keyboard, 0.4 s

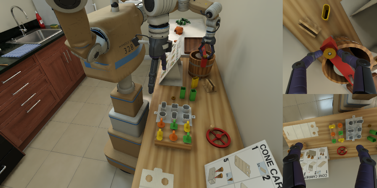R 41 306 447, 0 100 0, 39 0 92, 126, tips 0 -74 146, 0 74 147. L 437 536 1027, 0 100 0, -70 0 71, 33, tips 0 25 146, 0 -25 146. Base. Camera 760, -4 65 76, 100 6 0

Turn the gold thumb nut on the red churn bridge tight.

L> q48 x8 thumb 0 -4 0 index 0 4 0
